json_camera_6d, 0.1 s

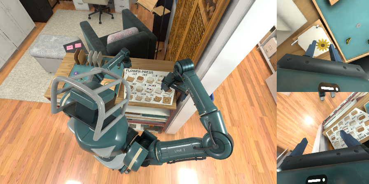R 181 7 737, -1 52 85, -81 -51 30, 110. L -113 -210 1295, -3 53 85, -61 -68 41, 44. Base. Camera 1952, 1 -52 -85
{"right": {"position": [0.181, 0.007, 0.737], "rotation": [-0.587, 0.688, -0.428, -0.810, -0.506, 0.297], "gripper": 0.110}, "left": {"position": [-0.113, -0.210, 1.295], "rotation": [-0.792, 0.505, -0.342, -0.610, -0.681, 0.405], "gripper": 0.044}, "base": [0.000, 0.000, 0.000]}

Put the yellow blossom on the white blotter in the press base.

{"right": {"position": [0.181, 0.007, 0.737], "rotation": [-0.587, 0.687, -0.428, -0.809, -0.507, 0.297], "gripper": 0.110}, "left": {"position": [-0.095, -0.206, 1.304], "rotation": [-0.787, 0.515, -0.340, -0.617, -0.680, 0.398], "gripper": 0.042}, "base": [0.000, 0.000, 0.000]}
